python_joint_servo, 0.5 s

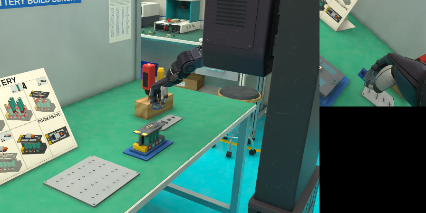R joints 30 65 -65 103 28 -36 58, 450 -270 122, 1 9 -100, 100 5 1, 18, tips 13 23 104, 17 54 105, 3 54 105, -10 49 102, -23 50 92. Torso joints 833. Base. Camera -261 820 605, 51 -79 -35, -83 -55 3
arm.servo_j([0.516, 1.133, -1.126, 1.806, 0.488, -0.637, 1.017])
arm.gripper.move(0.018)
arm.move_thumb(0.013, 0.023, 0.104)
arm.move_index(0.017, 0.054, 0.105)
arm.move_middle(0.003, 0.054, 0.105)
arm.move_ring(-0.010, 0.049, 0.102)
arm.move_little(-0.023, 0.050, 0.092)
torso.move(0.833)
base.move(0.000, 0.000, 0.000)

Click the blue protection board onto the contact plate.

arm.servo_j([0.407, 1.011, -1.092, 2.001, 0.265, -0.815, 1.199])
arm.gripper.move(0.004)
arm.move_thumb(0.014, 0.050, 0.093)
arm.move_index(0.017, 0.037, 0.099)
arm.move_middle(0.003, 0.046, 0.102)
arm.move_ring(-0.010, 0.045, 0.100)
